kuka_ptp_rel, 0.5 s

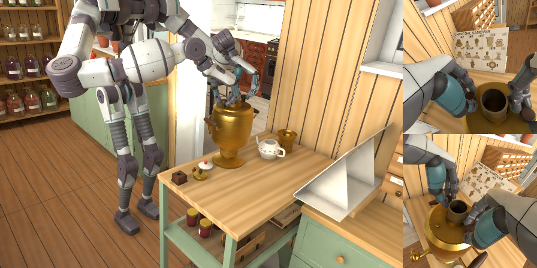R joints 70 41 -60 110 61 -65 36, 664 -20 311, -12 24 -96, 87 49 1, 16, tips 21 40 154, 33 77 154, 9 77 155. L joints 57 33 -46 119 20 -103 86, 680 103 311, 15 -22 -96, -85 -53 -1, 16, tips 22 -37 153, 34 -74 154, 9 -74 154. Torso joints 540. Base. Camera 1365 -955 708, -59 68 -43, 74 67 5

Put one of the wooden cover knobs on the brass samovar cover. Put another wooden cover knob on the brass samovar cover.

R: PTP_REL {A1 -0.23, A2 -0.09, A3 0.06, A4 -0.07, A5 -0.31, A6 0.07, A7 0.56}
R: GRIP(1.2)
L: PTP_REL {A1 -0.66, A2 0.52, A3 0.36, A4 0.17, A5 0.20, A6 1.81, A7 -0.43}
L: GRIP(1.2)
L: SET_thumb({thumb_x -1.8, thumb_y -1.6, thumb_z 0.1})
